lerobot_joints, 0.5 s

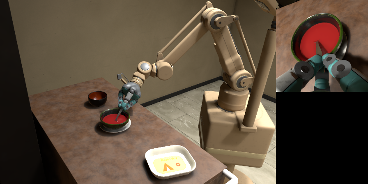R joints -18 32 137 53 57 80, 594 334 992, 31 80 -50, 34 -59 -73, 0, tips 0 -7 118, 9 5 119, -10 6 120. Torso joints 43. Camera 391 1279 1570, 13 -88 -46, -99 -15 3
{"j1.pos": -17.9, "j2.pos": 31.7, "j3.pos": 137.2, "j4.pos": 53.1, "j5.pos": 56.9, "j6.pos": 80.0, "grip.pos": 0, "thumb_x.pos": 0.0, "thumb_y.pos": -7.4, "thumb_z.pos": 117.9, "index_x.pos": 8.9, "index_y.pos": 5.1, "index_z.pos": 119.3, "middle_x.pos": -10.2, "middle_y.pos": 5.9, "middle_z.pos": 120.3, "t1.pos": 43.3}

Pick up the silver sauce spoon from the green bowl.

{"j1.pos": -18.4, "j2.pos": 30.5, "j3.pos": 134.1, "j4.pos": 48.4, "j5.pos": 58.0, "j6.pos": 82.6, "grip.pos": 8, "thumb_x.pos": 0.0, "thumb_y.pos": 12.4, "thumb_z.pos": 100.4, "index_x.pos": -15.1, "index_y.pos": -8.3, "index_z.pos": 92.0, "middle_x.pos": 15.9, "middle_y.pos": -8.6, "middle_z.pos": 91.8, "t1.pos": 43.3}
